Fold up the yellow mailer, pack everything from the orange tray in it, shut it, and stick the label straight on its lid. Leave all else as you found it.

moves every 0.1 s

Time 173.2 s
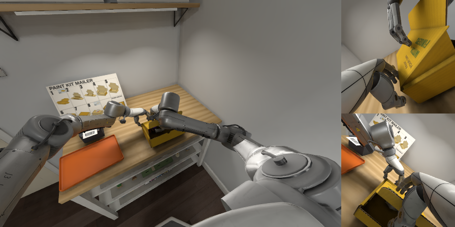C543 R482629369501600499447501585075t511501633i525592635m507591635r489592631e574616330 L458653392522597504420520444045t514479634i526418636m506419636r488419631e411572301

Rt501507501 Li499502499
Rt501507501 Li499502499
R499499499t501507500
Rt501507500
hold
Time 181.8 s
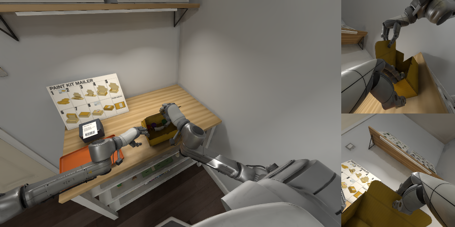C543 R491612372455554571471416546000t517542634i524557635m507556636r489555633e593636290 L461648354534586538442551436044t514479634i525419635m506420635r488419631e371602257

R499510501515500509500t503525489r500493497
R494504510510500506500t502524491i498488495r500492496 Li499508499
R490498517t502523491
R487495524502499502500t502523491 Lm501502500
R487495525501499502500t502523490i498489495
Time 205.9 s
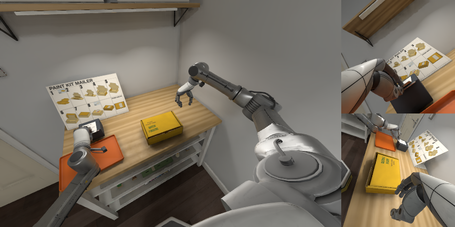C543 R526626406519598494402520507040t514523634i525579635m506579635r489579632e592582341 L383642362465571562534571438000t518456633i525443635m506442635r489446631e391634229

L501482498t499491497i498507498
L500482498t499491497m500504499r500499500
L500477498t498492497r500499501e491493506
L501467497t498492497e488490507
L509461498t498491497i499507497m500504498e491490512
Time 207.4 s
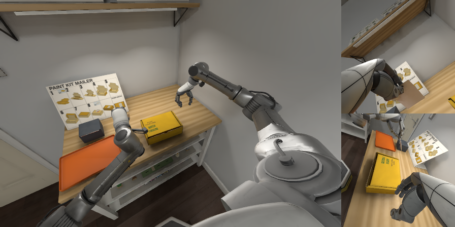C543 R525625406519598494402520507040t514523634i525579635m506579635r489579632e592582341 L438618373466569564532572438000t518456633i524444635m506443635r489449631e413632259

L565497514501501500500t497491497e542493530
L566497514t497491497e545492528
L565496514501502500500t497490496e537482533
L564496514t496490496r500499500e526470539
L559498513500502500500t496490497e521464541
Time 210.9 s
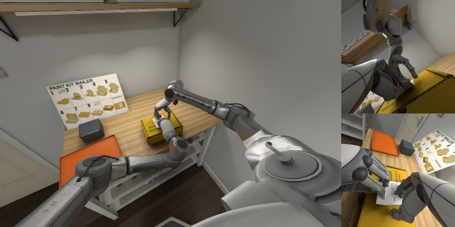C543 R491643392518598494402518507038t514523634i525577635m507576634r489579632e575596343 L490641376468568566529573439000t517456633i525444635m506443635r489446630e435608290

Ri500504501m500505502 Lt500499500i500501500m500499500
Ri500504502 Lt500501500i500499500r500499500
Ri500505502m500506503 Lm500499500
Lt500501500i500499500m500499500r500498500
Rm500506502 Lt500501500i500498500m500498500r500498500
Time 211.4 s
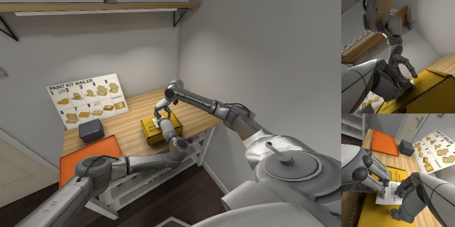C543 R491643392518598494402518507038t514523634i525577636m506577635r489579632e575596343 L490641376468568566529573439000t517458634i525443635m506442635r489445630e435608290

Ri500506501 Lt499505500i500494500m500495500r500494500
Rm500507502 Lt498510500i500489500m500490500r500488501
Lt498515499i500487500m500488500r500487501
Ri500506501 Lt497516499i500489500m500490500r500489501
Ri500507501 Lt498514499r500492500
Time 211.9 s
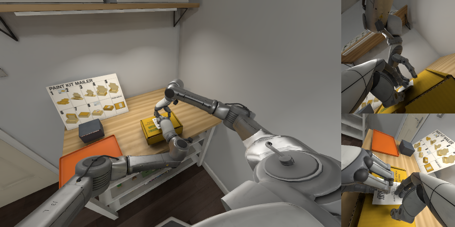C543 R491643392517598494402518507038t514523634i525577636m506577635r489579632e575596343 L490641377468568566529573439026t515471633i525429635m506429635r489430631e435608290

Rm500508503 Lt498511499
Lt498510500r500498500
Lt498509501
L500499497499500500500
Ri500507500m500508502 Lt499508502
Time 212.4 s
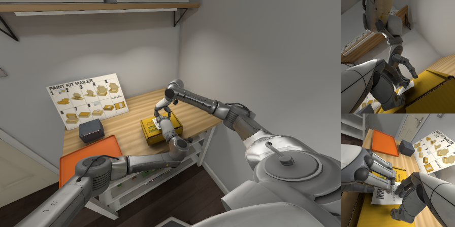C543 R491643392518598494402518507039t514523634i525578636m506578635r489579632e575596343 L490641377468568566529574439033t514475633i525426635m506427635r489426631e435608290

L502500493
L505499486t499507502
L507499480
Rm501508503 L507497478t499505501
L500492478t500500501
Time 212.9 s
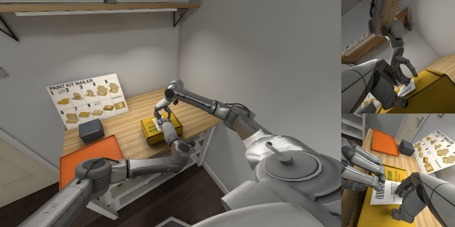C543 R491643392518598495402518507040t514523634i525579635m506579635r489579632e575596343 L492640370469568566529573438039t513482635i525426635m506427635r489426631e435610289

L489483479t501493500e482497500
Ri500505501 L476476481499501500500t501491499e468492501
L467474485498503500500e457488499
R500502498 L457477492495507499500e444484495
R501495497m500508503 L448482499492512498500e429476490
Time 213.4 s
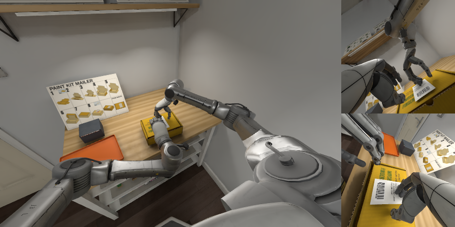C543 R491643392518598494402518507041t514523634i525580635m507579635r489579632e575596343 L480630362473571565526571434030t515473634i525426635m506427635r489426631e416607288

R502489493i500503501m500507503 L443485504490516498500e420468483
R504485488i500498500 L441486504489518498500e420460477
R507487482i500495499m500497499 L443485503489518497500e425456471
R511494475m500494498 L445486503489517497500e434454468
R512500473m500494498 L453488504491515497500e449460470
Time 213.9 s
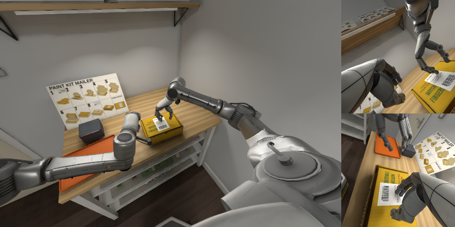C543 R494638387519598494402519507043t514523634i525580636m507584637r489579632e582595341 L456624363492582557508558419030t515473634i525426635m506427635r489426631e379587276

R511503477i500499500 L463490503493511498500e464469475
R507506485 L477494501496507498500e480481484
R503509492 L489497500
R501511496
R500512498 L500500499500500500500
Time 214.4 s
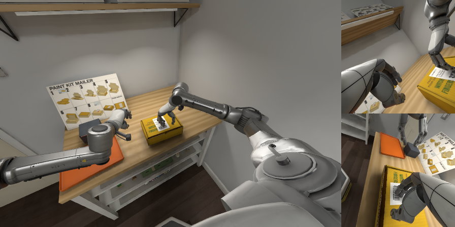C543 R497642379519598494402520507040t514523634i525579635m507579636r489579632e587598337 L443621365501586550498550414030t515473634i525426635m506427635r489426631e369578269

R500509499 L500499499
hold
R501498499
R501486499
R503475501
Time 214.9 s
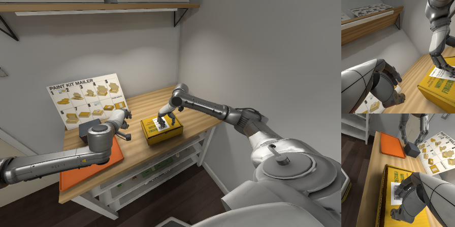C543 R497642378519598494402519507040t514523634i525578635m507579636r489579632e587597337 L443621365501587550498550413030t515473634i525426635m506427635r489426631e369578269

R505468503
R513470509501504502500
R524475519503510507500
R534481526504514510500
R540484531505516511500
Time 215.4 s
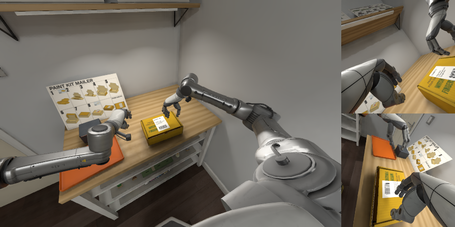C543 R506628386510599496402511519040t514523634i525578635m507579636r489579632e596591335 L443621365501587550498550414030t515473634i525426635m506427635r489426631e369578269

R541485532505516511500
R539486531505516510500e525501482
R533487526504513509500
R525491520503510507500
R515494512502506504500
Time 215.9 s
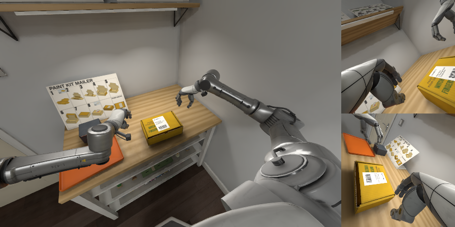C543 R523622401493600503410492542040t514523634i525578635m507579636r489579632e608590327 L443621365501587550498550413030t515473634i525426635m506427635r489426631e368578269

R507497504
R501498500501501500500
R499499498
hold
B503501500
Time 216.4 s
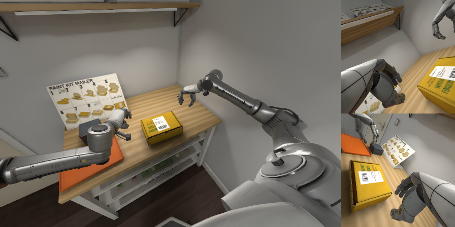C543 R525621402492600504411491544040t514523634i525578635m507579636r489579632e609590326 L443621365501587550498550413030t515473634i525426635m506427635r489426631e368578269

B513502500
B526505500
B536507500
B540508500
B537507500
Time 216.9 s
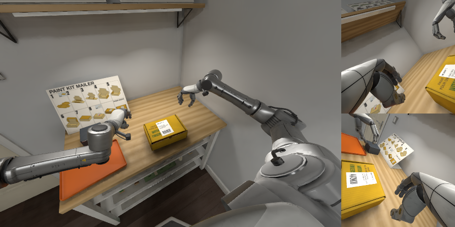C543 R525622403492600504411491545040t514523634i525578635m507579636r489579632e609590326 L442622365501587550498550413030t515473634i525426635m506427635r489426631e368578269

B528505500
B514503500
hold
hold
hold
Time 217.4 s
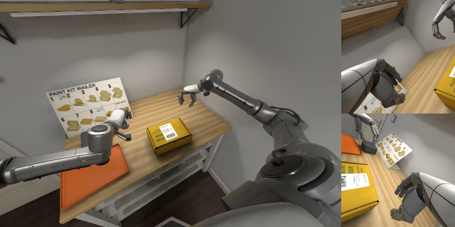C543 R525621402492600504411491544040t514523634i525578635m507579636r489579632e609590326 L443620365501586550498550414030t515473634i525426635m506427635r489426631e368578269

hold
hold
hold
hold
hold
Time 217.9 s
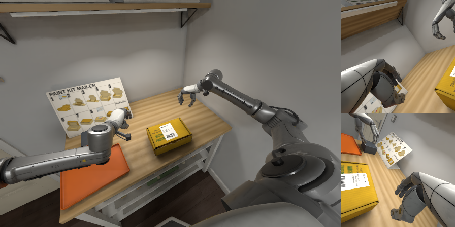C543 R525621402492600504411491544040t514523634i525578635m507579636r489579632e609590326 L443621365501587550498550413030t515473634i525426635m506427635r489426631e368578269

hold
hold
L490500497501499500500
L479499495502497500500
L463499492503494501500e484499478
